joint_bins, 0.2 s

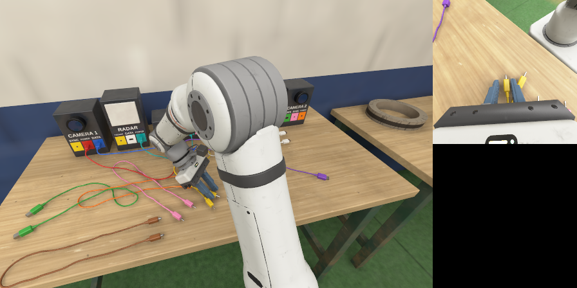R joints -22 21 113 -21 81 155, 422 62 16, -33 -53 -78, -85 53 0, 25. Torso joints 335. Base. Head -12 38. Camera 9 133 530, 77 -16 -61, -20 -98 0

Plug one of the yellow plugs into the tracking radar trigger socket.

127 129 126 128 129 128 58 128 128 128 128 128 128
